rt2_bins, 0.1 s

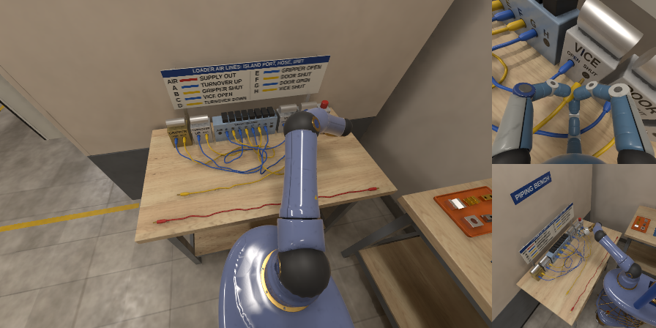R 678 -265 78, 74 36 -56, 34 -93 -16, 8, tips 0 -14 132, 7 4 129, -12 7 133. Base. Head -12 52. Camera 14 135 711, 60 -13 -79, -21 -98 0

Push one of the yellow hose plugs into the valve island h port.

0 128 129 125 128 128 128 255 129 128 130 118 123 118 130 132 131 128 128 128 128 128
